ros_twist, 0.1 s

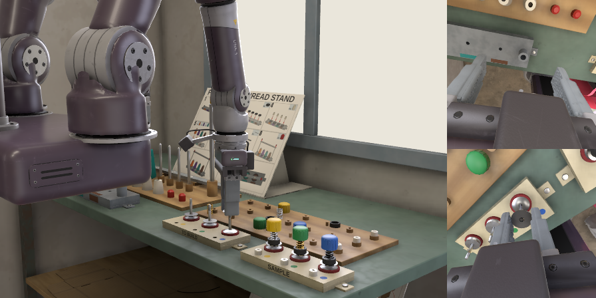R 373 -93 72, -1 0 -100, -50 -87 0, 28. L 396 311 190, 0 0 -100, 0 -100 0, 94. Base. Camera -360 -944 385, 63 75 -17, 76 -65 -1

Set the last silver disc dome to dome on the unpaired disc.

right_twist: {linear: {x: 0.000, y: -0.001, z: -0.079}, angular: {x: 0.00, y: 0.00, z: 0.00}}
right_gripper: {position: 0.018}
left_twist: {linear: {x: 0.000, y: 0.000, z: 0.000}, angular: {x: 0.00, y: 0.00, z: 0.00}}
left_gripper: {position: 0.094}
cmd_vel: {linear: {x: 0.000, y: 0.000}, angular: {z: 0.00}}
